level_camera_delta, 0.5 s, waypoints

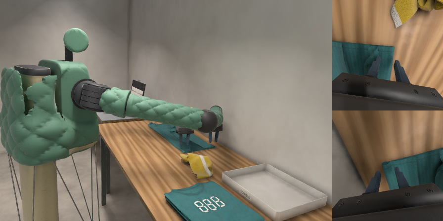R 357 591 1658, -1 100 -1, -91 -1 -42, 39. L 147 588 1570, 0 100 0, -94 0 -34, 37. Base. Camera 644, 1 23 97, 100 -5 0

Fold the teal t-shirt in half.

R500505500500499500500 L504508483500489500500 B500500500
